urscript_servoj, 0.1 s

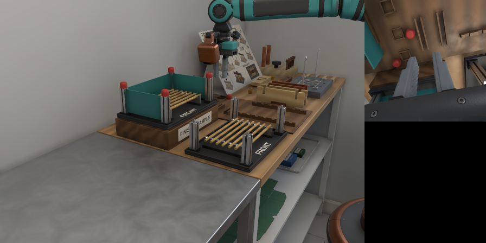R joints -29 9 85 0 86 -73, 667 331 147, -1 0 -100, -98 -20 1, 22. Base. Camera -117 1295 439, 67 -65 -36, -70 -71 -1
servoj([-0.4994, 0.1583, 1.4882, 0.0027, 1.4982, -1.2780])
rq_move(203)
set_base([0.000, 0.000, 0.0000])

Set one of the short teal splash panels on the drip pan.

servoj([-0.4382, 0.2636, 1.3528, -0.0038, 1.5247, -1.3415])
